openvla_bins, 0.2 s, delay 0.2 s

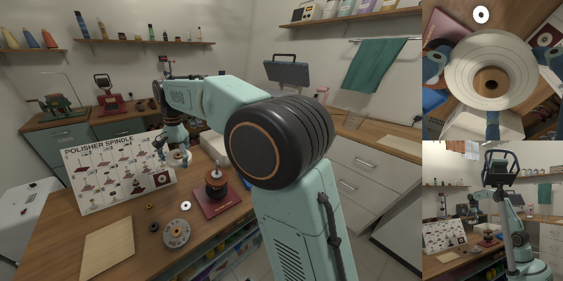R -129 65 556, -1 84 54, -59 -44 68, 94, tips 0 -56 146, 47 27 146, -47 28 147. Base. Camera 613, 0 -84 -54

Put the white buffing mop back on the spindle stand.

165 126 127 127 114 121 143 128 128 128 128 128 128 128 128 128 128 128 128
